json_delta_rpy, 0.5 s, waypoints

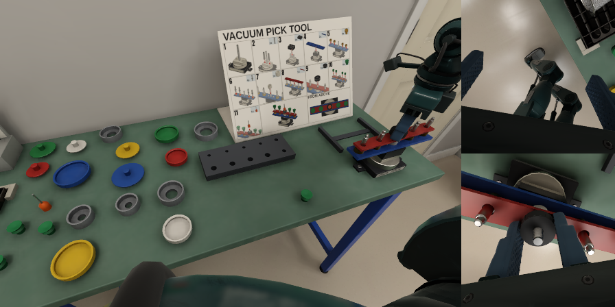R 377 -532 113, 0 0 -100, 52 -85 0, 33. L 252 479 217, 1 1 -100, 70 -71 0, 110. Base. Head -18 45. Camera 107 -25 453, 67 -22 -71, -31 -95 0

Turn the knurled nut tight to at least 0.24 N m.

{"right": {"position": {"x": 0.0, "y": -0.2, "z": 0.0}, "rotation": {"roll": 0.0, "pitch": 0.0, "yaw": 10.0}, "grip": 0.43}, "head": {"pan": 0.1, "tilt": 0.0}}
